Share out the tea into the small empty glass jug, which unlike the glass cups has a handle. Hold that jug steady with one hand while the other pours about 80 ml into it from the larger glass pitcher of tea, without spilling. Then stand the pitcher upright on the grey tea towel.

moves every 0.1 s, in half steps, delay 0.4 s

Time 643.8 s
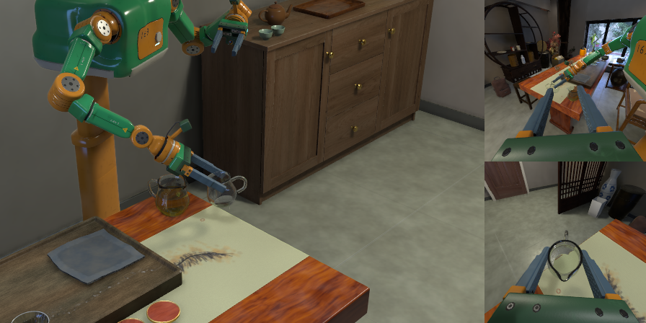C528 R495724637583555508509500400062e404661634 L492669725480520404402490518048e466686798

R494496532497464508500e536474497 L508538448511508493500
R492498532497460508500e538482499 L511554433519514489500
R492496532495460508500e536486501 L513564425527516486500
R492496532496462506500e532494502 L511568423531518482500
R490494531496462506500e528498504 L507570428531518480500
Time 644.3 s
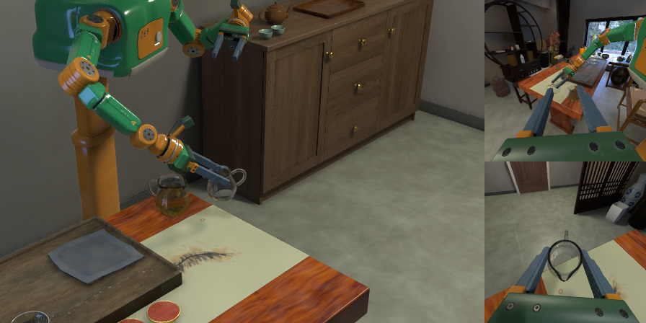C528 R495723643577558527533500406062e413652631 L493674718478524405402491520048e469687795

R488494533496462506500e528504504 L505572432531518480500
R488494533496462506500e528506506 L505574434529518480500
R488494533494462506500e530508506 L504578438529518480500
R483492537494462506500e528504506 L502582442529518482500
R481490549492464505500e522496504 L496582446525514484500
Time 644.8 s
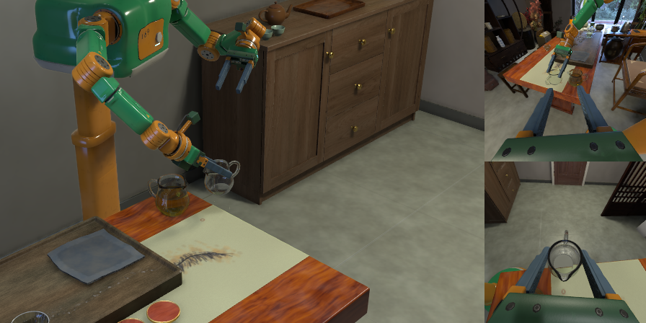C528 R492722650559564550564500424062e421649632 L496691697468549419407497536048e483684778

R478488553492470505500e512492501 L491576455517510487500
R479488549 L492556471
R484490535498494500500 L493534487
R490494521500498500500 L494516496500498498500
hold
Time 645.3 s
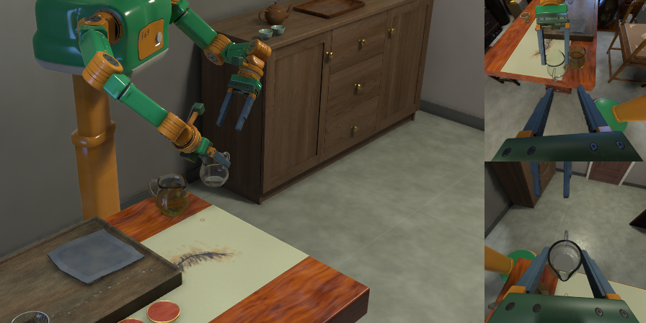C528 R489720659539570561584500446062e425649633 L496710682464569437413499549048e488680762

L500500502
hold
hold
hold
hold
